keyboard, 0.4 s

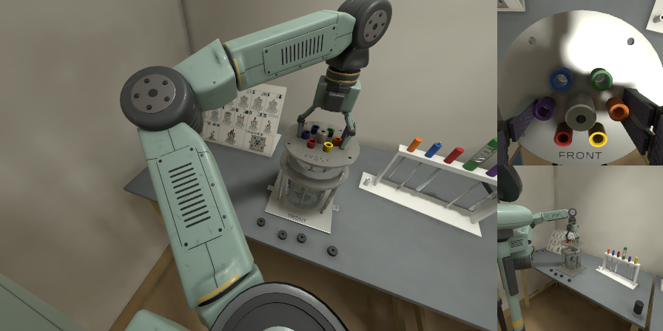R 193 296 406, 0 100 0, 93 0 -36, 99. Base. Head 22 45. Camera 1351, 0 70 71, 100 0 0

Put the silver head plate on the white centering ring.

> d3 f3 s1 x10
